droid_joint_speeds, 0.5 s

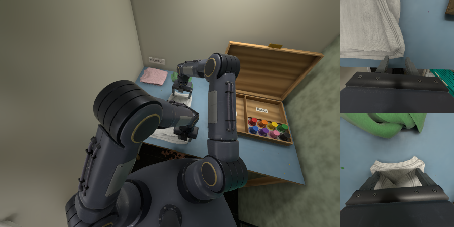R joints 3 57 -4 69 -20 54 37, 597 -250 17, 0 0 -100, -51 -86 0, 103. L joints -66 58 -11 101 2 38 26, 273 -163 52, -2 -4 -100, -52 -85 4, 46. Torso joints 465. Base. Head -15 57. Camera 40 -20 705, 52 -14 -84, -26 -97 0

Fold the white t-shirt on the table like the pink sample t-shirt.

[0.00, 0.00, 0.00, 0.00, 0.00, 0.00, 0.00, 0.06, 0.05, 0.15, 0.03, -0.06, 0.02, -0.10, -0.01, 0.65, 0.000, 0.000, 0.000, 0.000, 0.00, 0.00]
